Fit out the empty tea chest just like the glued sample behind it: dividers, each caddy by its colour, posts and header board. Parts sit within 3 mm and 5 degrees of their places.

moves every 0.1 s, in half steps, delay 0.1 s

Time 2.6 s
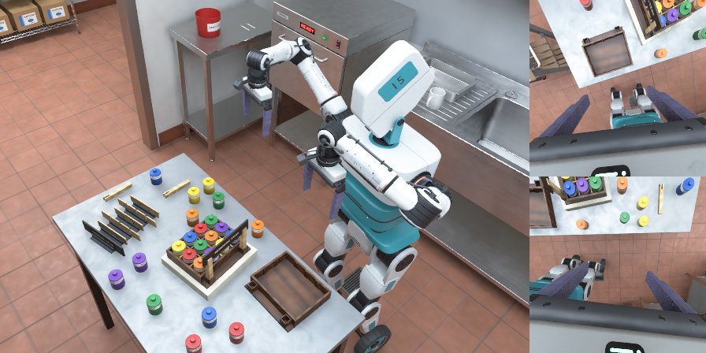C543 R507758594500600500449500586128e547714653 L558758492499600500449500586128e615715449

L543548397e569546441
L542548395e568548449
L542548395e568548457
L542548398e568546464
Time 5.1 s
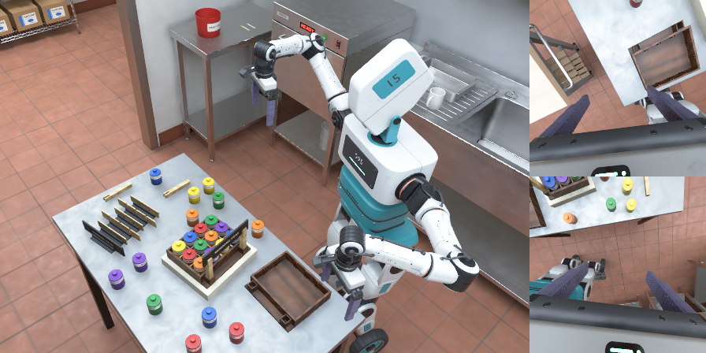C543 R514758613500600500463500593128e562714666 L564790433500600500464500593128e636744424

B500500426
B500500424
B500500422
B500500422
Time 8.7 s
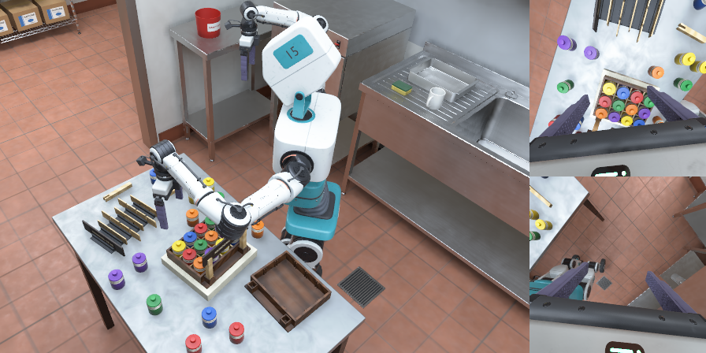C543 R497758688500600500521500598128e566714704 L438790510500600500522500598128e493744463

R498500499 B500500546
B500500551
L501500498500498500500 B500500556
B500500560
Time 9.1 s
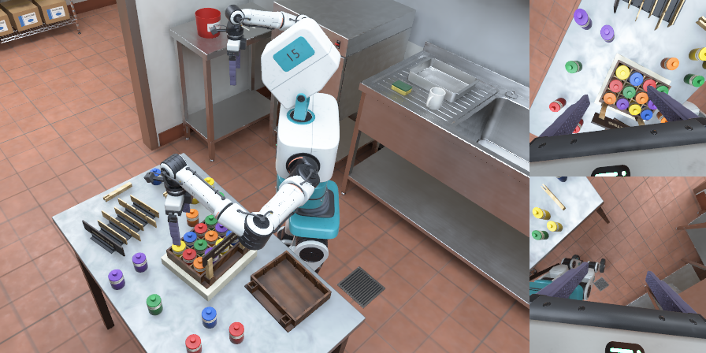C543 R482758677500600500508500600128e549714703 L449790493500600500508500600128e509744454

B500500565
R498500499 B500500569
B500500572
B500500575
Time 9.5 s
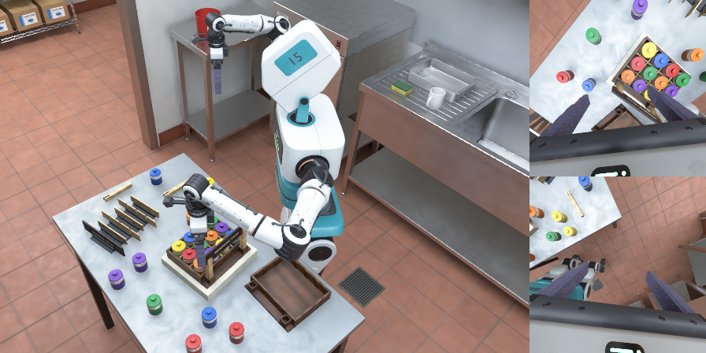C543 R465758659500600500488500599128e525713698 L468790472500600500488500599128e535744446

B500500578
B500500580
B500500582
B500500584
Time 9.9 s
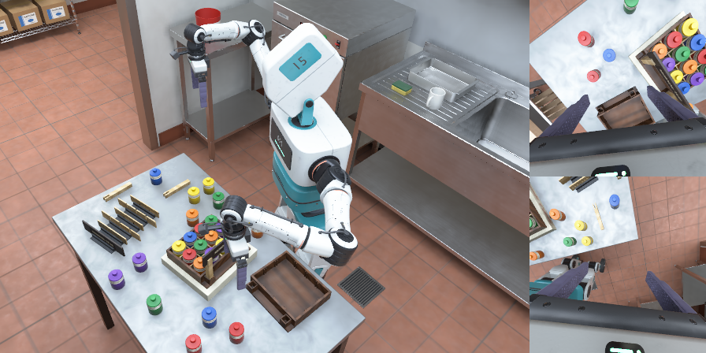C543 R449758634500600500465500594128e498713686 L496790453500600500465500594128e567744443

B500500585
B500500585
B500500585
B500500584
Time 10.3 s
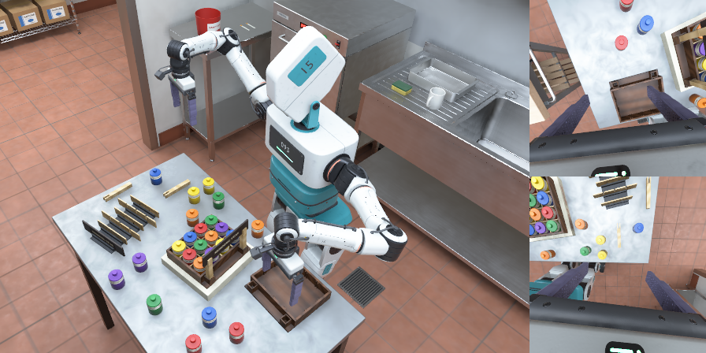C543 R439758603500600500442500582128e473713665 L530790440500600500442500582128e602744448

B500500583
B500500582
B500500581
B500500579
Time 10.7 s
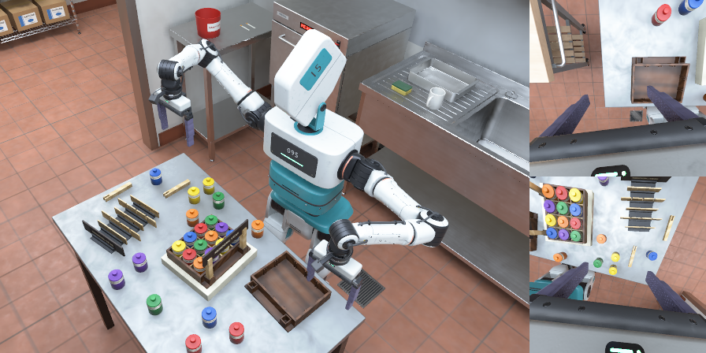C543 R437758571500600500424500565128e455713640 L567790436500600500424500564128e634744462

B500500576
B500500572
B500500569
B500500565
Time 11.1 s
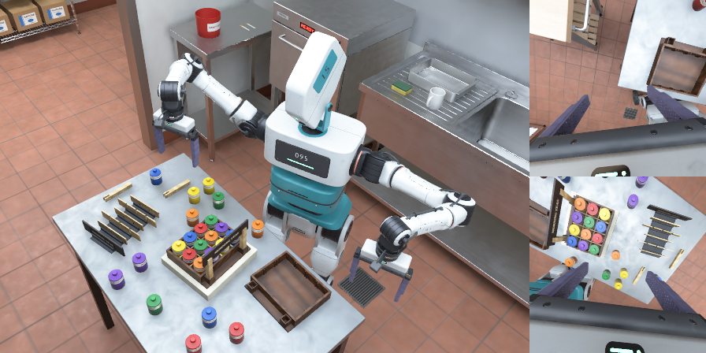C543 R442758542500600500411500545128e444713613 L600790441500600500411500545128e659744482

B500500561
B500500556
B500500551
B500500546
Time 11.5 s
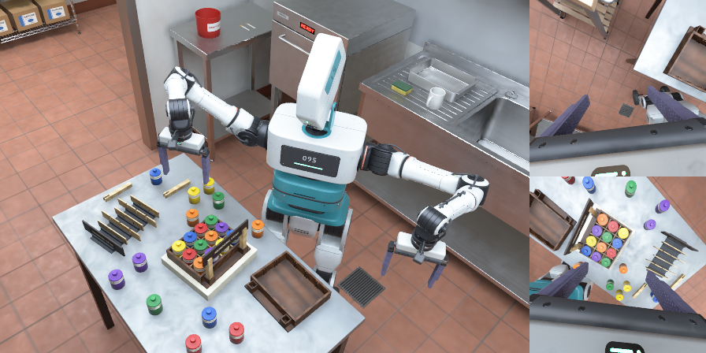C543 R452758520500600500404500528128e440713590 L625790450500600500404500528128e676744501

R499500502 B500500541
L498500499 B500500536
B500500530
B500500524
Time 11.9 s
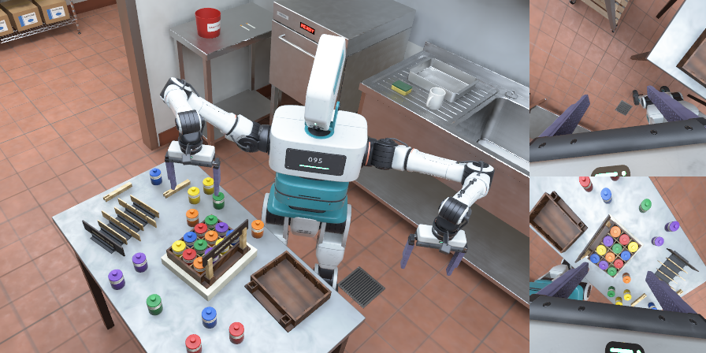C543 R460758506500600500401500515128e439714574 L641790459500600500401500515128e685744516

B500500517
R499500502 L498500499 B500500511
hold
L498500499500502500500
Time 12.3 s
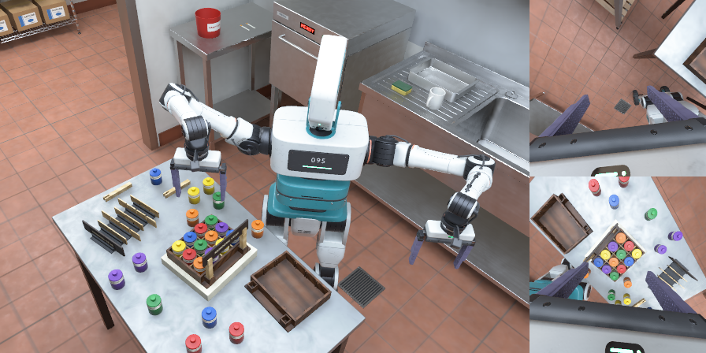C543 R464758500500600500400500509128e440714567 L648790463500600500400500509128e688744523

hold
hold
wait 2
R496500499500502500500
R489500502499506502500
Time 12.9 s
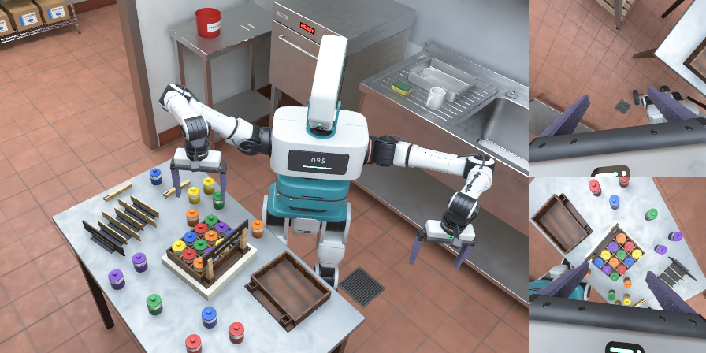C543 R464758500500600500400500509128e440714568 L648790463500600500401500510128e688744523

R481498504498512503500e501498513
R471498504498518503500e502496518
R461496505497522505500e502498523
R453496509494526506500e499500526
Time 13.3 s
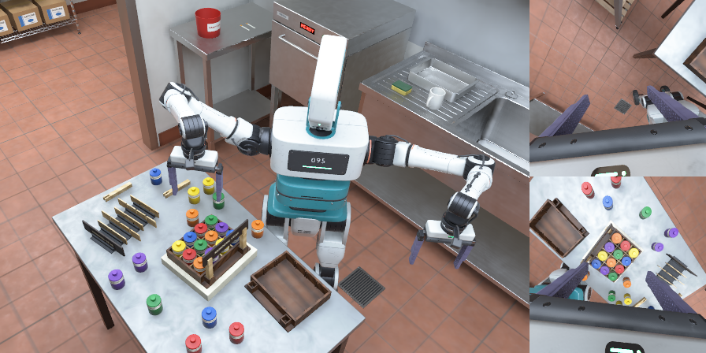C543 R460758501498600499402499518128e440714570 L648790463500600500401500510128e688744523

R445498514494532506500e499500533
R436498517494538506500e500500536
R429498522493540507500e500502539
R423500528493544507500e501506542
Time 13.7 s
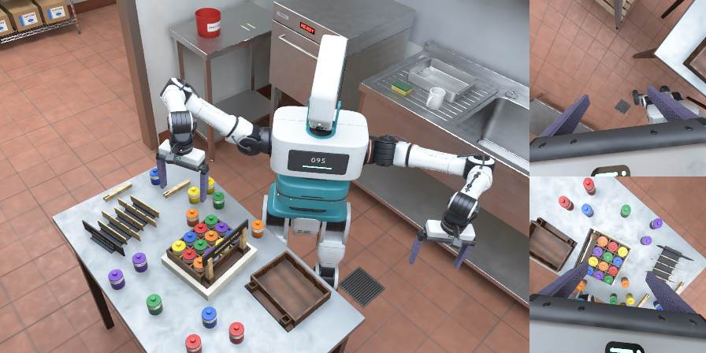C543 R448757504494600495409497541128e439714577 L648790463500600500401500510128e688744523

R420504536494548506500e501508544
R416508542492550504500e501512549
R414512548492552504500e500516550
R414518553493552503500e501520549
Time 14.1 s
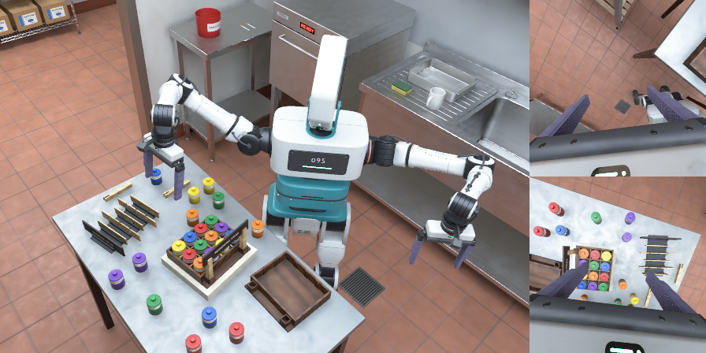C543 R431758511489599492429497570128e439716587 L648790463500600500401500510128e688744523

R415524558493554500500e501524549
R418530565493556500500e501528549
R422538568496554499500e499532548
R430546568497552498500e500536543
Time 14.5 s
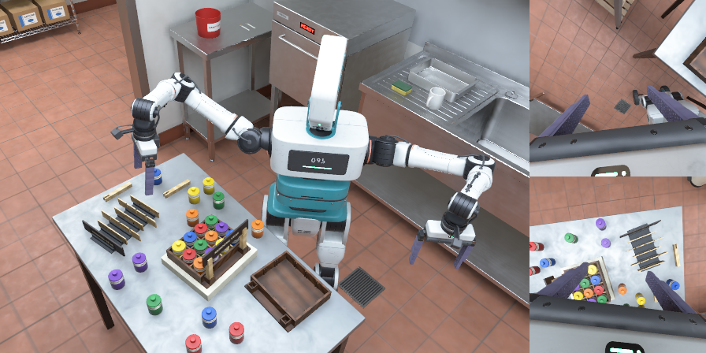C543 R413764524486599492463503593128e439722598 L648790463500600500401500510128e688744523

R438554567496552495500e499540540
R445560567497550493500e499542538
R453566562499546494500e498544532
R462570556500542493500e498546528
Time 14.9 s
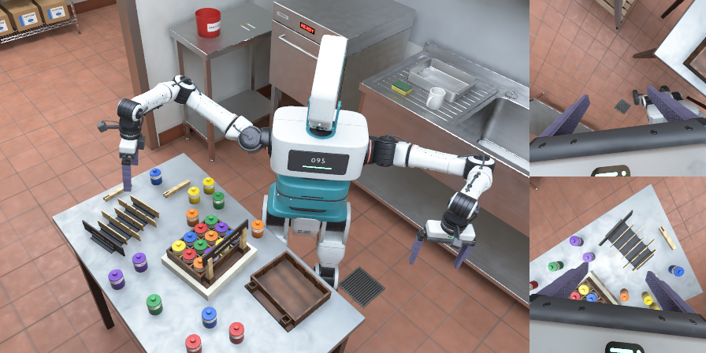C543 R399775538487599493501507600128e439731607 L648790463500600500401500510128e688744523

R469570549500540493500e497546522
R475570544500536493500e498544521
R483568539501532491500e497542515
R489566534503528492500e498538511
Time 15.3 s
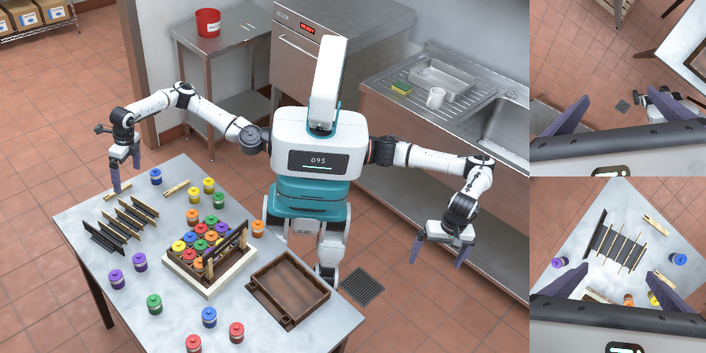C543 R392791549491600496531507595128e438741613 L648790463500600500401500510128e688744523

R492562526503526492500e499536509
R495556521503522495500e497538505
R498548518503518495500e498530503
R500540514502514497500e501522506
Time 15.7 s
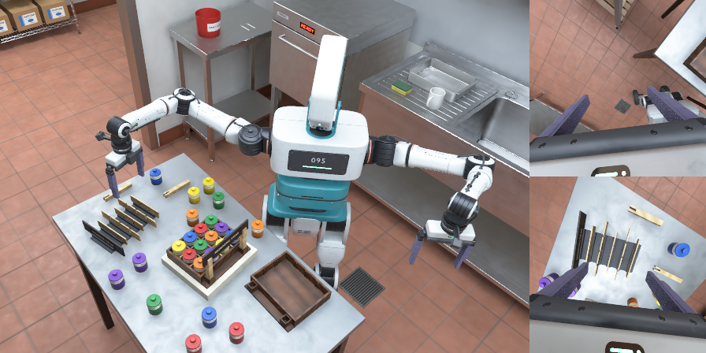C543 R390804555497600498550503587128e438750615 L648790463500600500401500510128e688744523

R500532510502512497500e499518502
R501524506499508497500e499518502
R501518503499504497500
R501508503
